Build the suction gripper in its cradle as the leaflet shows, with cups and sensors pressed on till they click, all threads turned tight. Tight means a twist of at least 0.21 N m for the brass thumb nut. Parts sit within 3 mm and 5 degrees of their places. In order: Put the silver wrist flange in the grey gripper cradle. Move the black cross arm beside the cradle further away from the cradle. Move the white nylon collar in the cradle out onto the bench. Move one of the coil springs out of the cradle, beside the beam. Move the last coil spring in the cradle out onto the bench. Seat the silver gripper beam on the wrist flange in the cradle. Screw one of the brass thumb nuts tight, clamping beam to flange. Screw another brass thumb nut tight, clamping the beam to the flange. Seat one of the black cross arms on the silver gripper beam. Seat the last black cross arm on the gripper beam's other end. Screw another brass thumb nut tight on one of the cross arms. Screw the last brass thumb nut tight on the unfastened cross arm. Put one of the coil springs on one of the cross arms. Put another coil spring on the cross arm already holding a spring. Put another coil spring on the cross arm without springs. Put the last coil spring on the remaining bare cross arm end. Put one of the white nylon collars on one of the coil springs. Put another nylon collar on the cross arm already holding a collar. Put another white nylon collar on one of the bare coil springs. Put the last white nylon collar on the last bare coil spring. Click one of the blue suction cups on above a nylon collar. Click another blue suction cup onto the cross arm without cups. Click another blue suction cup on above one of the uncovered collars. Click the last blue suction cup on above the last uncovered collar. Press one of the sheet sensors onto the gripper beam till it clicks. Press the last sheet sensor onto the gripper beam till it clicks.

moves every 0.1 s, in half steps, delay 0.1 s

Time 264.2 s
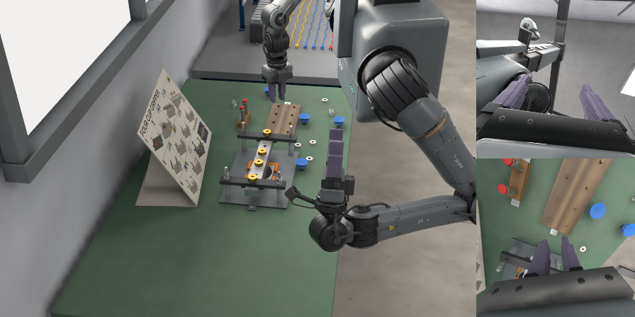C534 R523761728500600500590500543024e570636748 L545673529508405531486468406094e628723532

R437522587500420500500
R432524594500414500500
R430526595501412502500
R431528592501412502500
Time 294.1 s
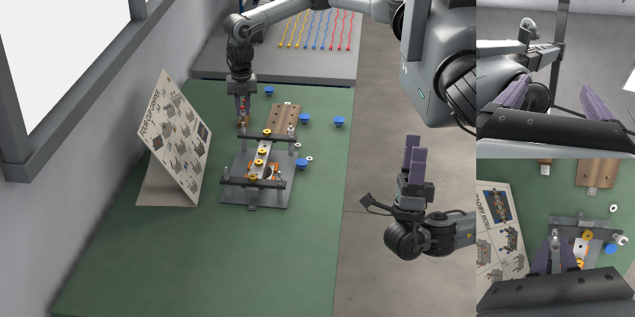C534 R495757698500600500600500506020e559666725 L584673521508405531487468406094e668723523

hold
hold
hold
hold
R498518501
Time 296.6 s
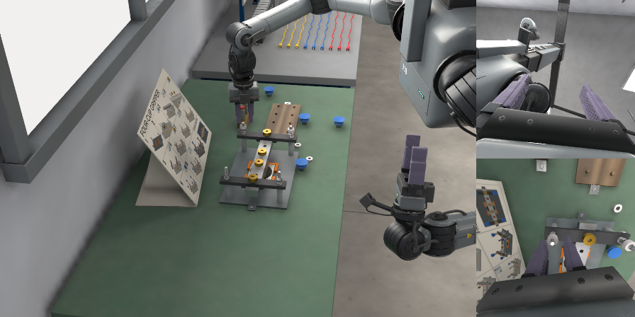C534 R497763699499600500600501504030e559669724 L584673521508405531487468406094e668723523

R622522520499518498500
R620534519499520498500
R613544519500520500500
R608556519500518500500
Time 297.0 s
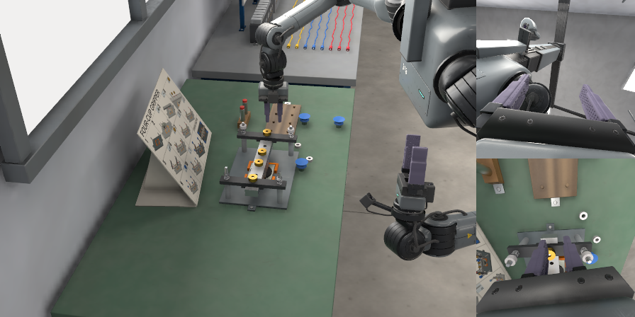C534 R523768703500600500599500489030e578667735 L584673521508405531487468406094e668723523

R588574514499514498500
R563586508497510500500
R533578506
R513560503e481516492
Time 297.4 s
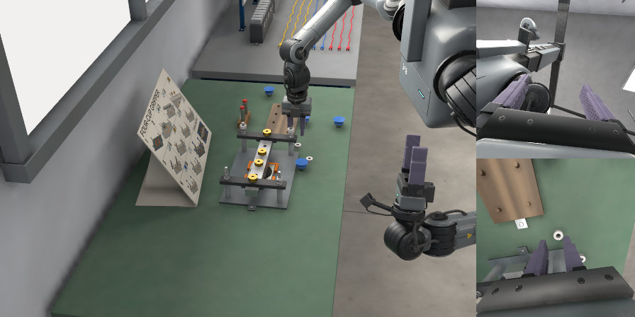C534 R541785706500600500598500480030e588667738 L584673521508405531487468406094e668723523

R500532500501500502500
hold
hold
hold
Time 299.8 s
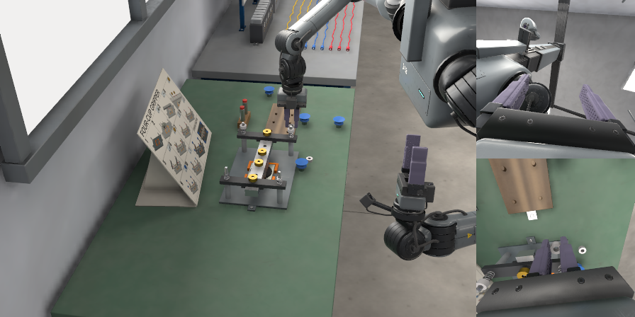C534 R533772705500600500599500487020e586665738 L584673521508405531487468406094e668723523

R393460450500470500500
R397468439500466500500e400510449
R402474430500466500500e404500444
R410478421500466500500e403500434
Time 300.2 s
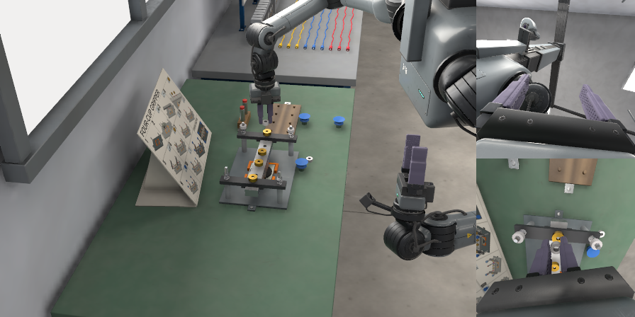C534 R510763694500600500599500511020e567668730 L584673521508405531487468406094e668723523

R418480412500464500500e409488429
R427482403501464502500e410472421
R436484398501466502500e421476418
R451486391500466500500e431478414
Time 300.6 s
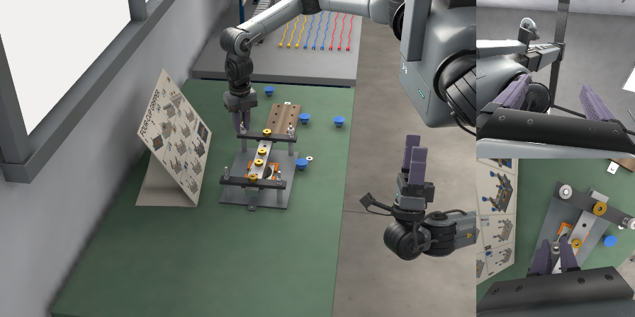C534 R491758674500600500593500537020e547664714 L584673521508405531487468406094e668723523

R462490386500466500500e437468409
R469492389500470500500e446468407
R477494395500472500500
R486500416498478501500
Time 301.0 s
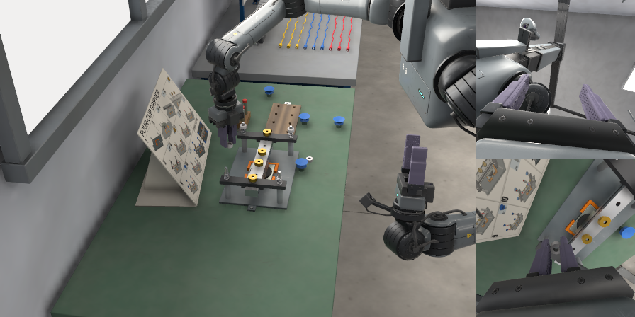C534 R482756649500600500580499559020e532658694 L584673521508405531487468406094e668723523

R493510444498486501500
R499508473
hold
hold
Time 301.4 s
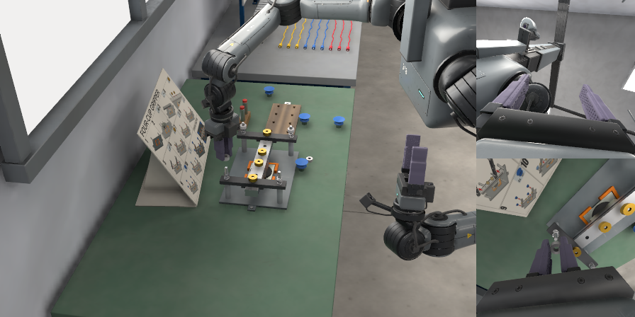C534 R480757636500600500573500568020e528659683 L584673521508405531487468406094e668723523

hold
R498518501
R498534501
R500538500
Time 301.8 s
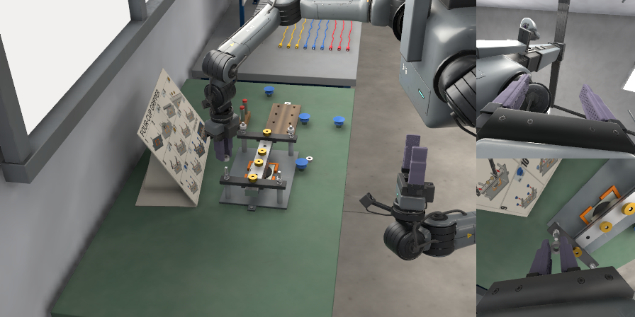C534 R480758636500600500573500568020e528660683 L584673521508405531487468406094e668723523

R500534503
R498534501
R500534500
R500522500
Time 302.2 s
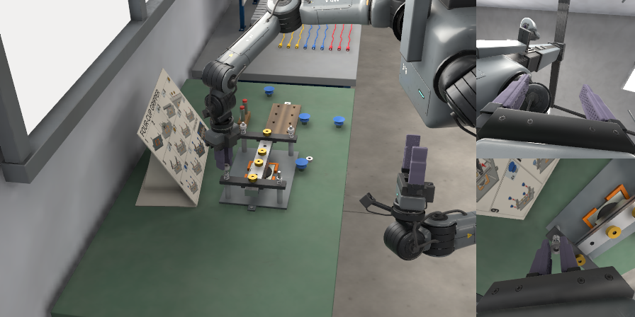C534 R480766636500600499573500568020e528665681 L584673521508405531487468406094e668723523

hold
R500500500
hold
R500500500500500500510
hold
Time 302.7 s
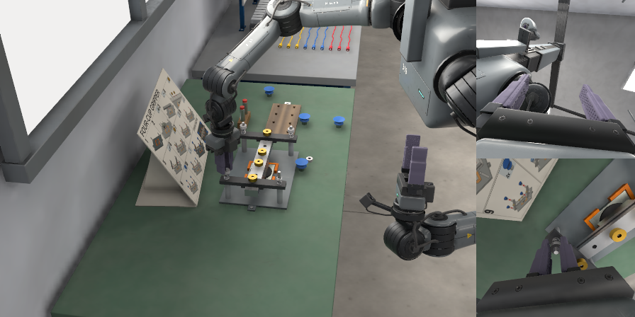C534 R480769636500600500573500568020e528666681 L584673521508405531487468406094e668723523

hold
hold
R501496502
R507472505500496500500
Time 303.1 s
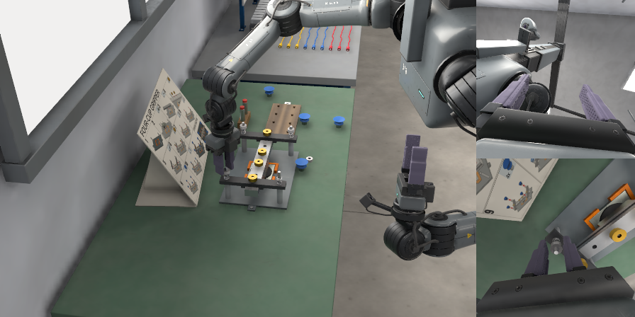C534 R480769636500600500573500568030e528666681 L584673521508405531487468406094e668723523

R517448512500490500500
R549450535500476500500
R585466560502462499500
R603480571502454499500e549470599
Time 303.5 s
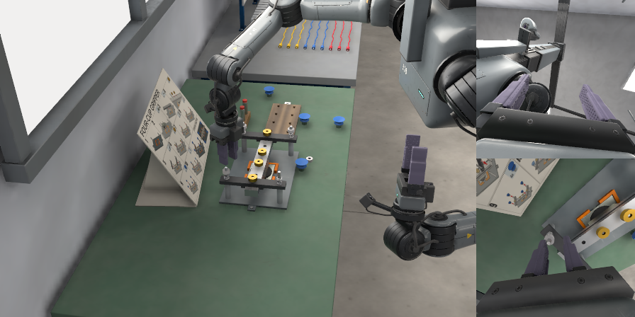C534 R485760640499600500566501575030e531661689 L584673521508405531487468406094e668723523

R605488572500450500500e559474599
R605494572499450498500e567482595
R606498571500450497500
R603502571502450499500
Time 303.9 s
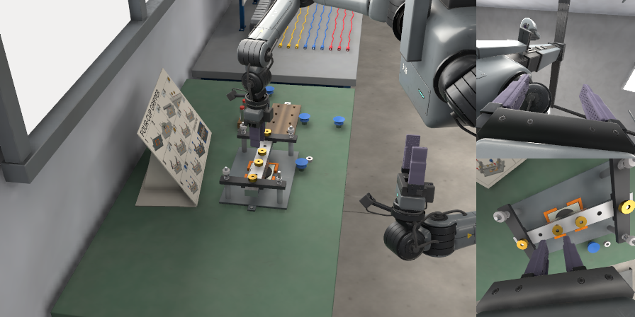C534 R508757656499600500534500594030e544655711 L584673521508405531487468406094e668723523

R605510572499450498500
R603518571499452498500
R599530569500454500500
R588556558500458500500
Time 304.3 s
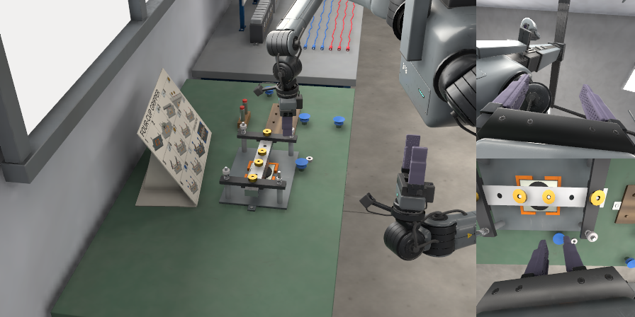C534 R532759672500600500496500600030e564657729 L584673521508405531487468406094e668723523

R572580548502466499500
R546598532502478499500e522540505
R523606515500488500500e495546494
R508590507
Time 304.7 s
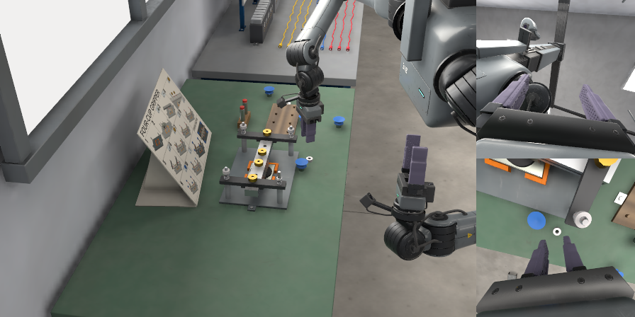C534 R547776683500600501471500596030e577663735 L584673521508405531487468406094e668723523

R501564502
R500532500
R500508500
hold
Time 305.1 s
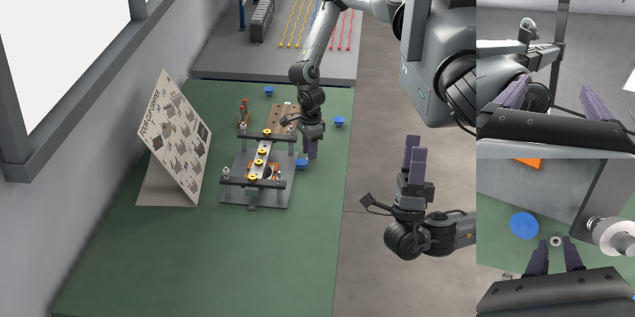C534 R549791683500600500469500595030e573670733 L584673521508405531487468406094e668723523

hold
hold
hold
R500516500
R500528500500500500470
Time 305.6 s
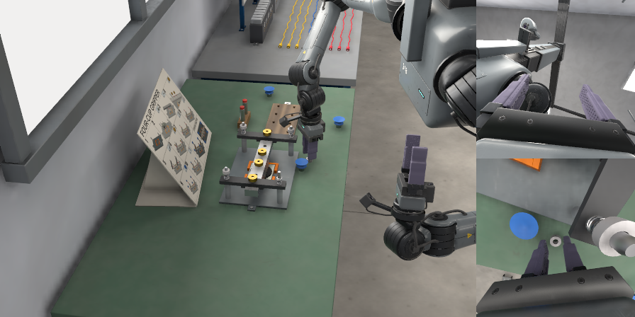C534 R549790683500600500469500595030e573670733 L584673521508405531487468406094e668723523

R500520497
hold
hold
hold
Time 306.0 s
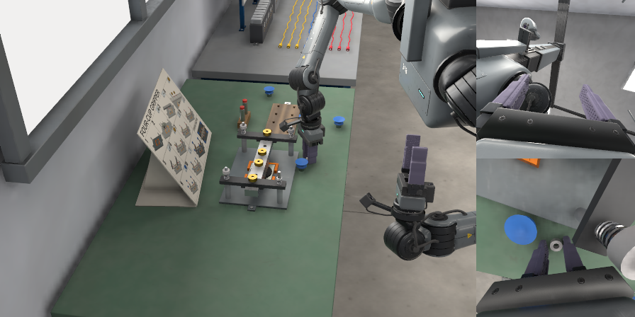C534 R549795683500600500469500595023e571672731 L584673521508405531487468406094e668723523

hold
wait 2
R499470498
R497440493
R486420473
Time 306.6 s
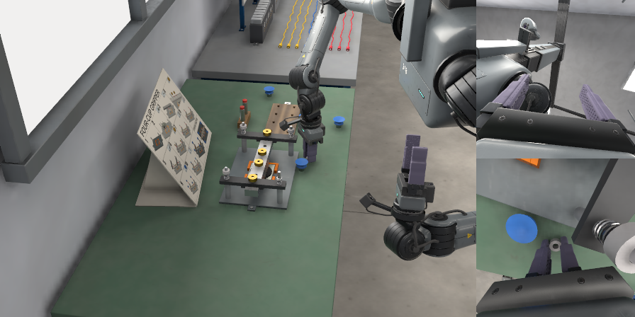C534 R548792683500600500469500595021e573670732 L584673521508405531487468406094e668723523

R473414447
R461424423e436480472
R454436408
R451446401
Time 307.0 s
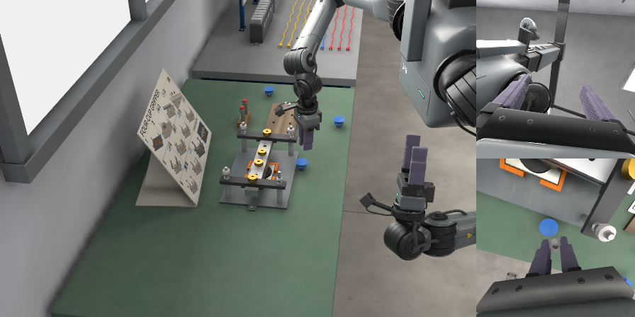C534 R543774672500600500469500595021e568666730 L584673521508405531487468406094e668723523

R451452398
R450456396
R450458396e418482414
R451462398e426478408
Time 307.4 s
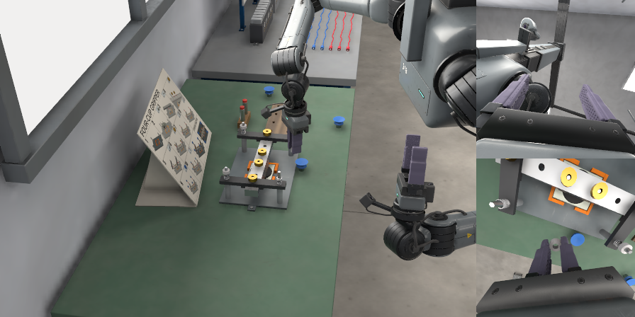C534 R532763650500600500469500595021e547664715 L584673521508405531487468406094e668723523

R452468405e436464408
R464482426e455472426
R475496450e476492455
R488502476e488500476
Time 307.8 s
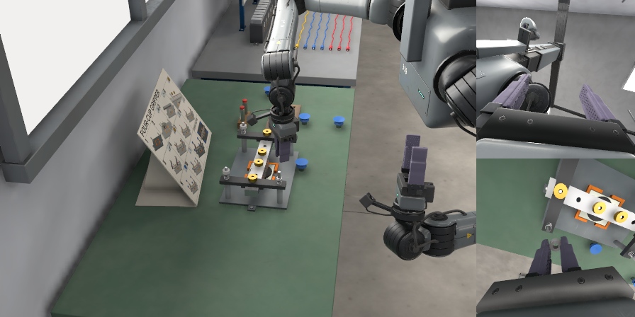C534 R522756630500600501469500595021e533658695 L584673521508405531487468406094e668723524

hold
hold
hold
hold
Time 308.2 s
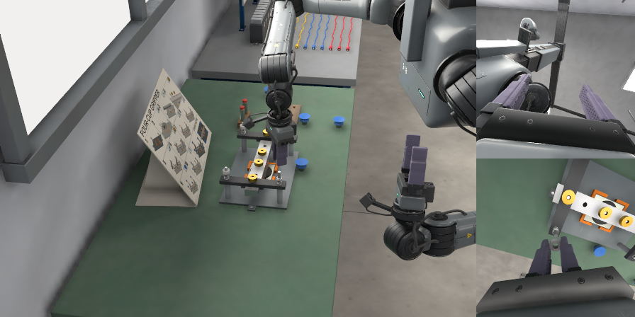C534 R520756627500600500469500595021e532657692 L584673521508405531487468406094e668723523

hold
R498514501
R497528500
R499530498
R500526500
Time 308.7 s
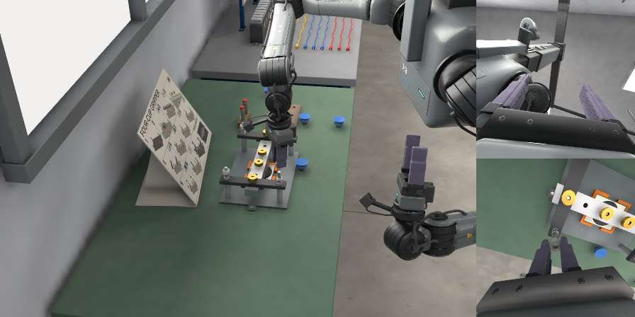C534 R520759627500600500469500595021e531659692 L584673521508405531487468406094e668723523

R498524501
R500526500
R500528497
R500526500
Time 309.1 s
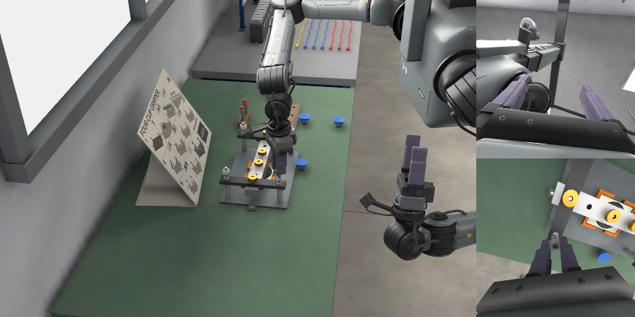C534 R520765627500600500469500595021e531663691 L584673521508405531487468406094e668723523

R500516500
hold
hold
R500500500500500500510
R500500500500500500509
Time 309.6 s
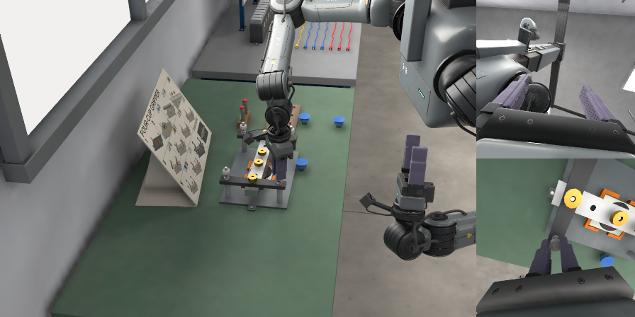C534 R520769627500600500469500595021e531665690 L584673521508405531487468406094e668723523

hold
hold
hold
hold
R500496500
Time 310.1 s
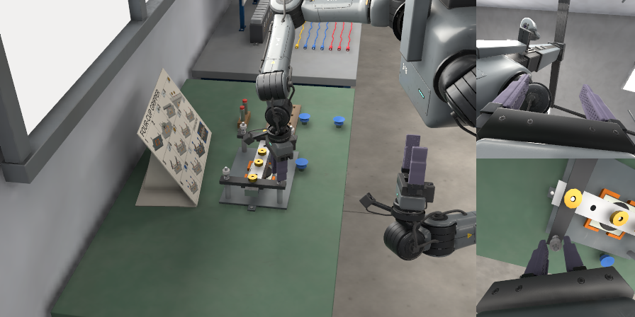C534 R520769626500600500469500595030e531665690 L584673521508405531487468406094e668723523

R501472502
R503450507500502500524
R517458540500514500500
R533484573500524500500
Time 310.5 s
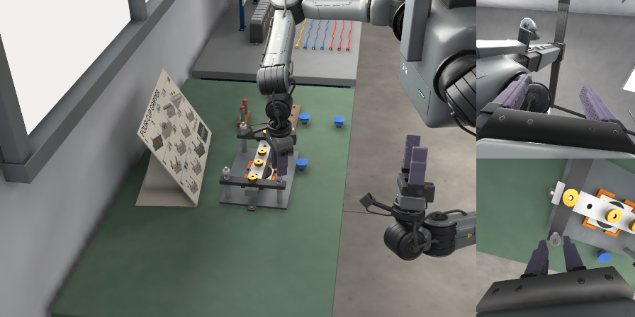C534 R520763627500600500469500595030e532662692 L584673521508405531487468406094e668723523

R546518592500530500500e551506582
R548546595499532498500e559516583
R547558593499532498500
R544560593500532500500
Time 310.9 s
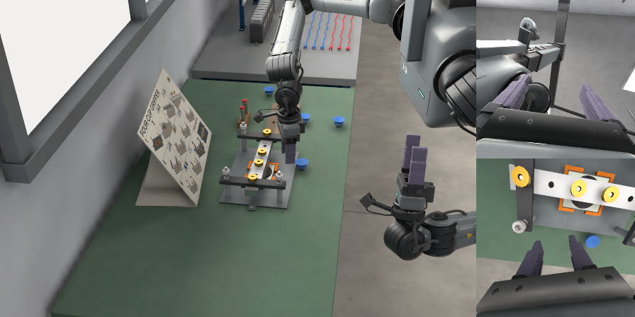C534 R529766646500600500491500600054e543663710 L584673521508405531487468406094e668723523

R543562589500532500500
R540560581500528500500
R528552560500520500500
R517540537500512500500
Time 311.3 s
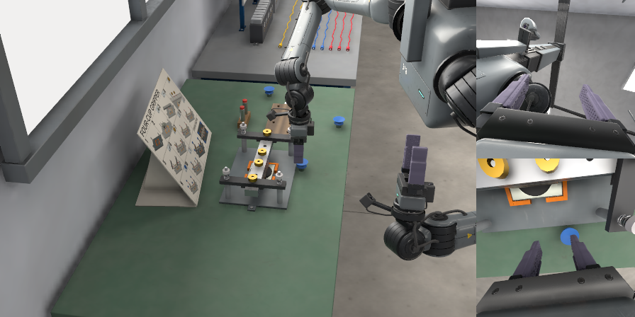C534 R539779665500600500514500599054e558668724 L584673521508405531487468406094e668723523

R507522515501506502500
R502506506
hold
hold
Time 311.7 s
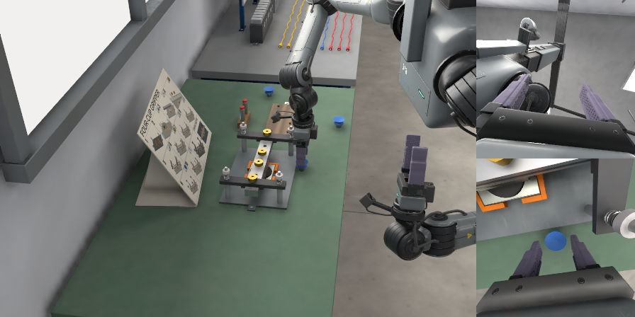C534 R541785671500600500521500598054e562670726 L584673521508405531487468406094e668723523

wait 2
R499500498
hold
R499500498
hold
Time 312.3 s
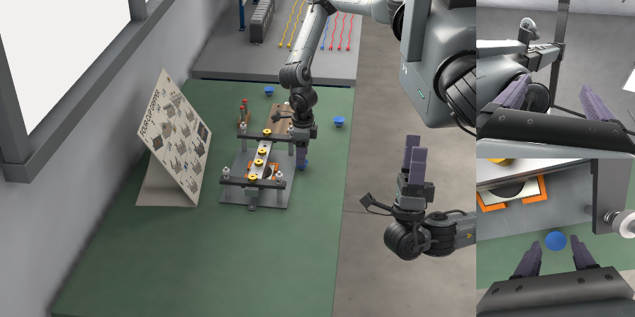C534 R541785670500600500520500598054e562670726 L584673521508405531487468406094e668723523

hold
hold
R500516500
R501532502e490510490
R501534502
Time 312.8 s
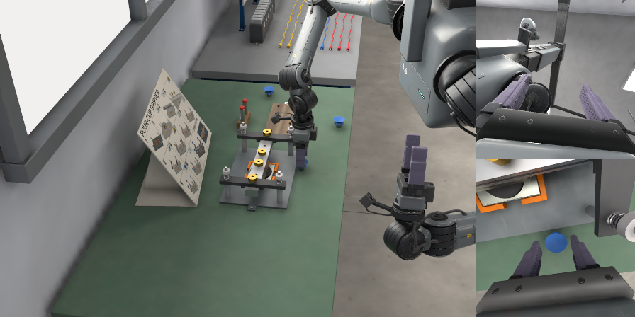C534 R541787670500600500520500598054e561671726 L584673521508405531487468406094e668723523

R500526500
R500516500
hold
R500500500
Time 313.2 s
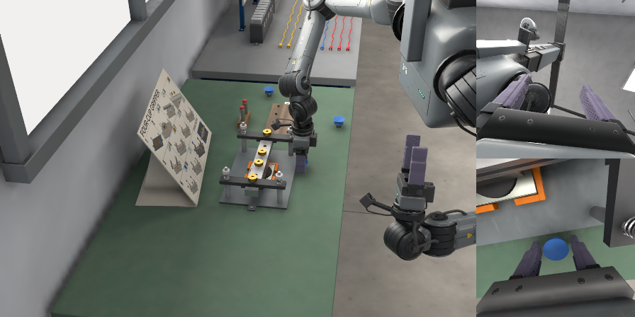C534 R541792670500600500520500598054e559673724 L584673521508405531487468406094e668723523

R501500502500500500460
R500500500500500500460
R500500500500500500460
R500500500500500500460
R500500500500500500490
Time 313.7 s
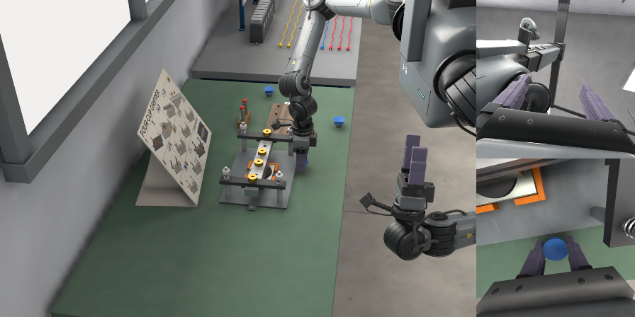C534 R541792671500600500520500598040e559673724 L584673521508405531487468406094e668723523

R500500500500500500490
R500500500500500500490
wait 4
R497474493
R491448479
R478434456
R466430430
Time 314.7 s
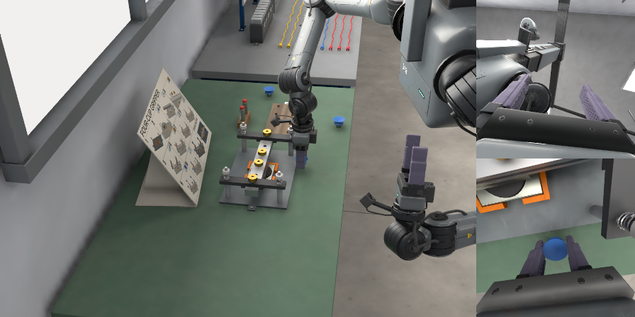C534 R540786668500600500520500598040e559671724 L584673521508405531487468406094e668723523

R461428413e433476446
R460428412e432470442
R459428415e437472435
R458430413e442470434
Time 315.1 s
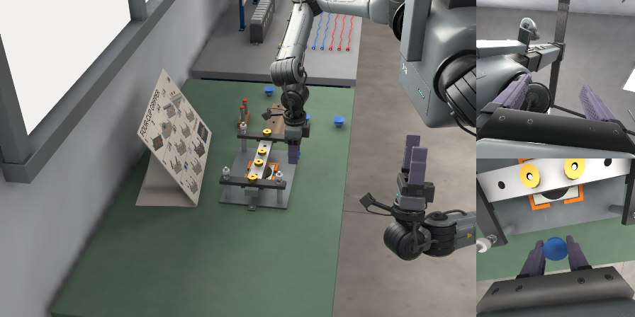C534 R532770651500600500520500598040e547666714 L584673521508405531487468406094e668723523

R459434415e448468432
R463440419e452460428
R471460436e463458438
R480482457e476474458
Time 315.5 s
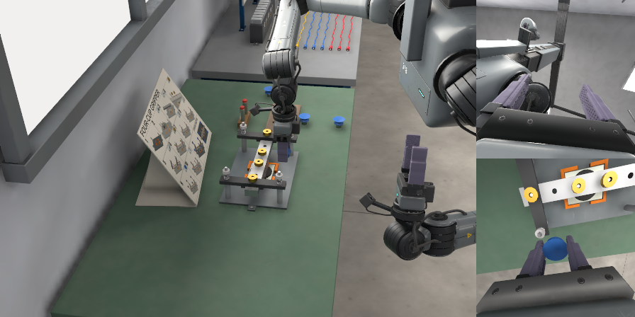C534 R523756632500600500520500598040e535658698 L584673521508405531487468406094e668723523

R491494479e489488480
R498498494e497498497
Re500500503
hold
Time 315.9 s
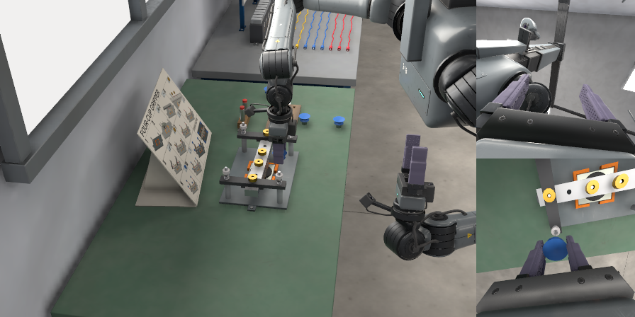C534 R520753626500600500520500598040e532655692 L584673521508405531487468406094e668723523

hold
hold
hold
hold
R498500501
